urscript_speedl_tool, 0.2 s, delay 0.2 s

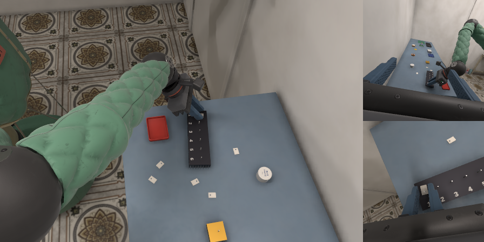R 86 743 489, 59 80 -8, -14 0 -99, 20. L 154 466 767, 11 7 -99, -99 3 -11, 110. Camera 778, 4 85 52, 100 -5 0

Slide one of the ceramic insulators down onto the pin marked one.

speedl(in_tool([0.057, 0.052, -0.057, 0.03, -0.01, -0.03]), a=5) # right
rq_move(195) # right
speedl(in_tool([0.000, 0.000, 0.000, 0.00, 0.00, 0.00]), a=5) # left
rq_move(0) # left
